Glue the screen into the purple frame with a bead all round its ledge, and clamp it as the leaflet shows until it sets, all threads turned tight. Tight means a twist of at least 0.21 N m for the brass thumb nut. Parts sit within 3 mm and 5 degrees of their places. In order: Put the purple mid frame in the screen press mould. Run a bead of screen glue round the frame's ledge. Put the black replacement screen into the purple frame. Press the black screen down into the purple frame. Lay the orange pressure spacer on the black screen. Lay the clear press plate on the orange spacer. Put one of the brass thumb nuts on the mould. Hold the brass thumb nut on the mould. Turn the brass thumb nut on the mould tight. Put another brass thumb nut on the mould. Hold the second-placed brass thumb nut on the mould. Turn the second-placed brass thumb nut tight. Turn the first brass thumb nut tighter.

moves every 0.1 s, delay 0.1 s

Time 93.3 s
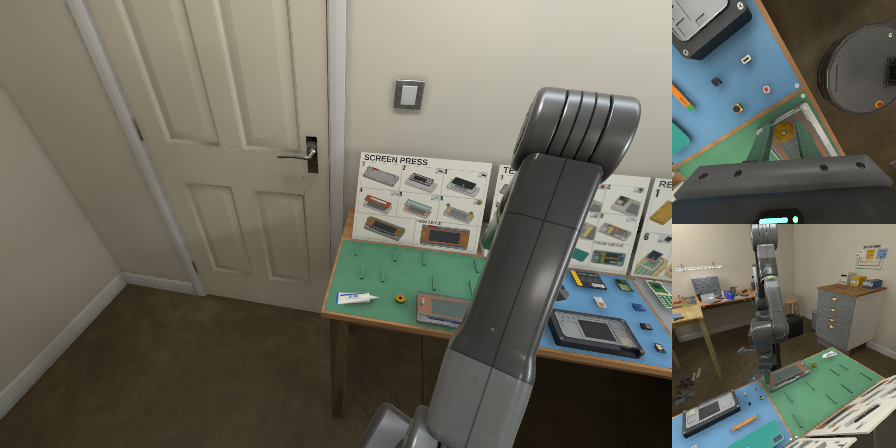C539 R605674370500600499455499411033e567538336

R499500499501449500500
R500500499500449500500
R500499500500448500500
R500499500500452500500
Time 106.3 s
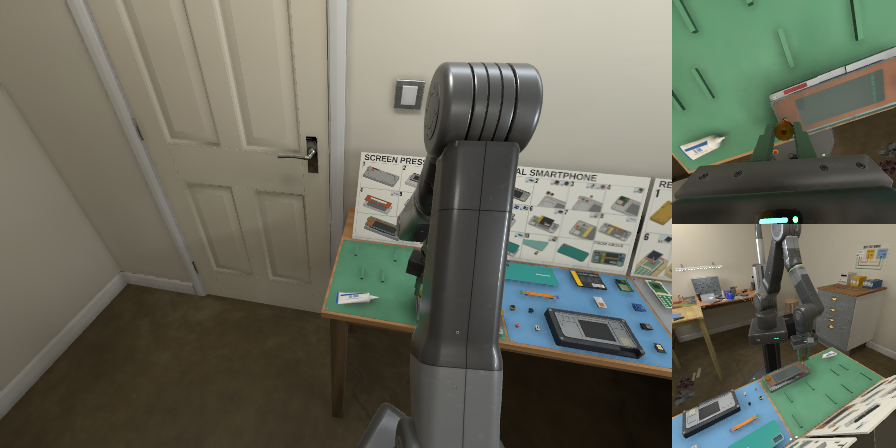C539 R558668380500600500591500459027e538531335

hold
hold
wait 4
R499501499
R499503500501499500500
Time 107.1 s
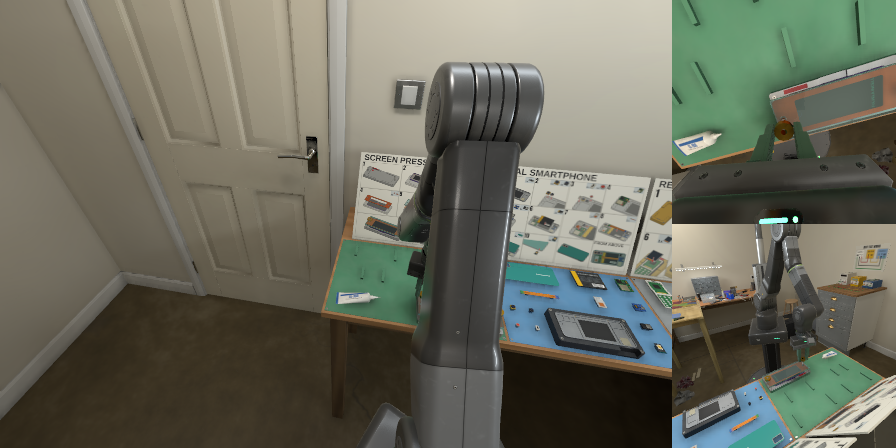C539 R558669379500600500592500460027e538531336

R500506500
R500508499500500500500
R500508498
R500505499
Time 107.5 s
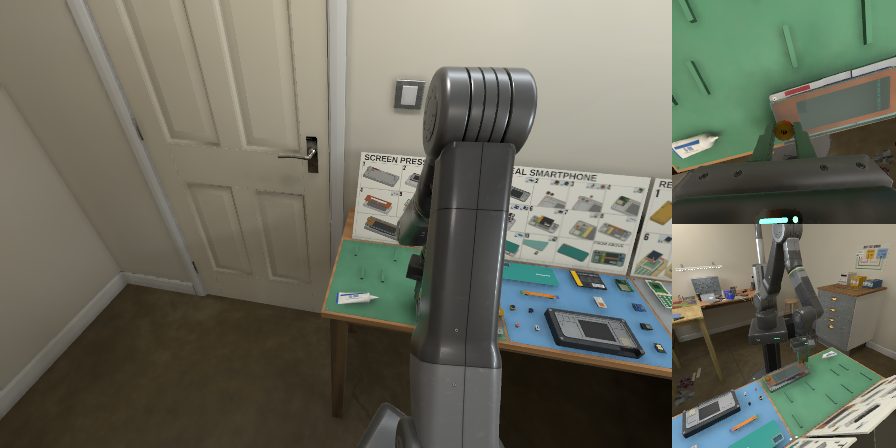C539 R558672380500600500592500461027e538533338

R500502499
hold
hold
R500500499500522500500
